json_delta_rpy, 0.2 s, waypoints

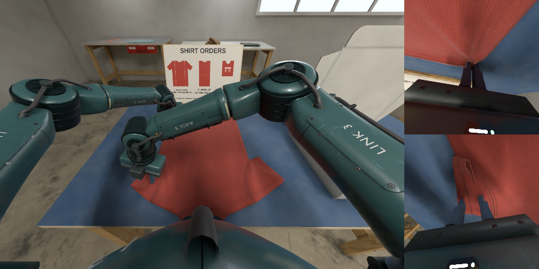R 348 183 20, 4 20 -98, -18 -96 -21, 30. L 700 143 18, 53 -1 -85, 0 100 -1, 5. Base. Head 0 42. Camera 112 0 425, 74 0 -67, 0 -100 0

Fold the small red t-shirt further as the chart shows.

{"right": {"position": {"x": 1.0, "y": 0.0, "z": 0.0}, "rotation": {"roll": 0.0, "pitch": 0.1, "yaw": 0.0}}, "left": {"position": {"x": -0.3, "y": -0.3, "z": -4.0}, "rotation": {"roll": 0.0, "pitch": 0.3, "yaw": 0.0}, "grip": 0.03}, "base": {"forward": -0.2, "left": 0.0, "turn_left": 0.0}}
